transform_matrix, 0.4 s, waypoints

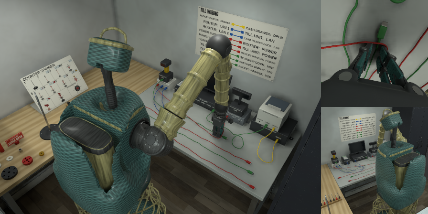R 634 -306 20, 0 -1 -100, -100 6 0, 23. Base. Camera -584 -714 1314, 62 44 -65, 56 -83 -3
matrix: -0.063 -0.998 0.003 0.634 -0.998 0.063 -0.014 -0.306 0.014 -0.004 -1.000 0.020; gripper: 0.023
base: 0.000 0.000 0.000

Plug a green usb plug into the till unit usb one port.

matrix: -0.064 -0.998 0.002 0.632 -0.998 0.064 -0.016 -0.327 0.016 -0.003 -1.000 0.019; gripper: 0.020
